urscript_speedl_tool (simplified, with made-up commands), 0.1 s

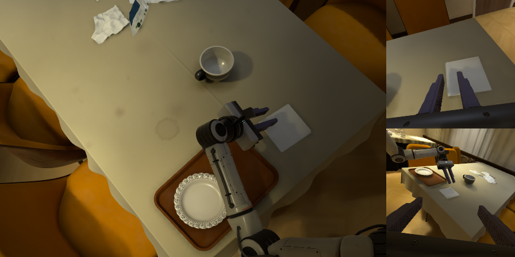R 637 998 441, -92 35 15, 13 -9 99, 128. L 173 1171 525, 64 62 45, 55 5 -84, 30. Camera 1235, -4 92 39, 100 4 0

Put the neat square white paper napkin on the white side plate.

right: speedl(in_tool([0.000, 0.000, 0.000, 0.00, 0.00, 0.00]), a=5)
right: rq_move(0)
left: speedl(in_tool([0.024, -0.030, 0.046, -0.16, 0.10, -0.07]), a=5)
left: rq_move(195)
